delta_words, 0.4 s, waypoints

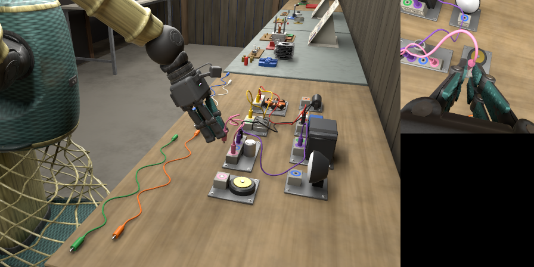R 37 367 760, 50 85 -15, -34 4 -94, 12. Base. Camera 501, 0 44 90, 100 0 0

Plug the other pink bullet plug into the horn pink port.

R left 5 down 30 near 27 tipnear 3 ccw 2 tipright 1 close 12 B500500500
